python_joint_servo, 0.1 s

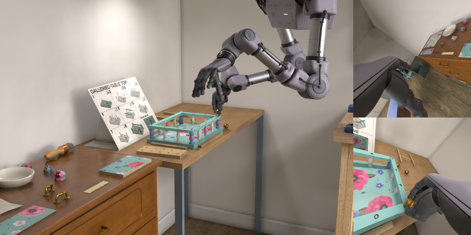R joints -30 -2 109 -39 -78 93, 222 -367 111, 1 1 -100, 8 -100 -1, 19, tips 14 29 124, 22 63 125, 5 63 125, -12 42 56, -28 40 51. L joints 0 8 130 155 87 -164, 465 288 316, 12 34 -93, -88 -40 -26, 96, tips 15 12 123, 26 -105 124, 5 -106 125, -16 -106 122, -40 -102 103. Torso joints 667. Base. Camera 910 1766 604, -21 -95 -23, -98 22 -1
right.servo_j([-0.528, -0.026, 1.908, -0.676, -1.356, 1.620])
right.gripper.move(0.019)
right.move_thumb(0.014, 0.029, 0.124)
right.move_index(0.022, 0.063, 0.125)
right.move_middle(0.005, 0.063, 0.125)
right.move_ring(-0.012, 0.042, 0.056)
right.move_little(-0.028, 0.040, 0.051)
left.servo_j([0.000, 0.139, 2.269, 2.702, 1.514, -2.864])
left.gripper.move(0.096)
left.move_thumb(0.015, 0.012, 0.123)
left.move_index(0.026, -0.105, 0.124)
left.move_middle(0.005, -0.106, 0.125)
left.move_ring(-0.016, -0.106, 0.122)
left.move_little(-0.040, -0.102, 0.103)
torso.move(0.667)
base.move(0.000, 0.000, 0.000)

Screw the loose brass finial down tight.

right.servo_j([-0.370, -0.029, 1.821, -0.622, -1.708, 1.967])
right.gripper.move(0.004)
right.move_thumb(0.017, 0.044, 0.120)
right.move_index(0.021, 0.056, 0.123)
right.move_middle(0.005, 0.057, 0.123)
right.move_ring(-0.012, 0.043, 0.056)
right.move_little(-0.027, 0.040, 0.051)
left.servo_j([0.001, 0.138, 2.269, 2.703, 1.515, -2.865])
